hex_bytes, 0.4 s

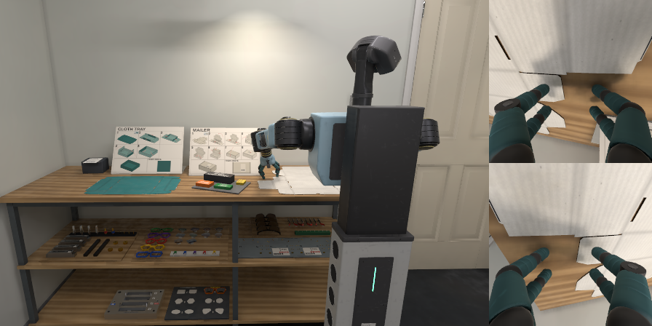R 567 485 1676, -22 92 33, -98 -20 -10, 60, tips 18 -38 131, 19 38 131, -19 38 131, -19 -37 131. L 149 485 1663, 19 92 34, -98 19 4, 60, tips 18 38 131, 19 -38 131, -19 -38 131, -19 38 131. Base. Camera 514, 0 25 97, 100 -1 0

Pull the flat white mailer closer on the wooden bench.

8CA80E7C68008008007708008008008008008008008008008008008008BD7FF7C180080080075F800800800800800800800800800800800800800800800
